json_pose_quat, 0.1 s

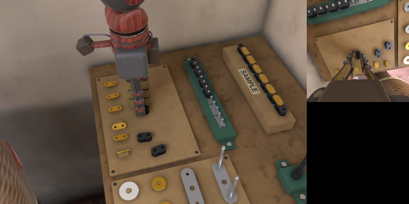R 460 -53 793, 0 0 -100, -59 -81 0, 14. Base. Camera 249 -407 1281, 37 53 -76, 78 -62 -6
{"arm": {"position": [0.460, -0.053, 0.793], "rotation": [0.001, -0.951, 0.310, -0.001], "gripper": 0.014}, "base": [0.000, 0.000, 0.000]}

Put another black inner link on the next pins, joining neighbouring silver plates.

{"arm": {"position": [0.460, -0.053, 0.803], "rotation": [0.001, -0.951, 0.310, -0.002], "gripper": 0.010}}
